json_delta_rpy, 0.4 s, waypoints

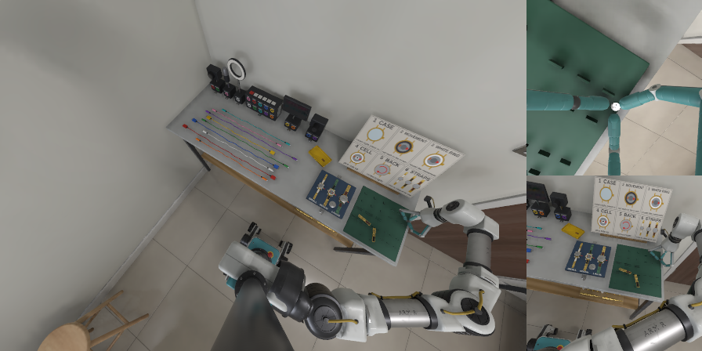R 595 -580 -11, 0 0 -100, -5 -100 0, 15, tips 0 -14 167, 12 7 167, -13 7 168. Base. Camera 136 16 952, 31 18 -93, 49 -87 -1

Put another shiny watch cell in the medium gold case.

{"arm": {"position": {"x": 0.1, "y": 0.0, "z": -7.0}, "rotation": {"roll": 0.0, "pitch": -0.1, "yaw": -0.1}, "grip": 0.05, "thumb": {"thumb_x": 0.0, "thumb_y": 4.2, "thumb_z": -0.3}, "index": {"index_x": -4.0, "index_y": -2.0, "index_z": 0.0}, "middle": {"middle_x": 4.0, "middle_y": -3.0, "middle_z": 0.0}}, "base": {"forward": 0.0, "left": 0.1, "turn_left": 0.0}}
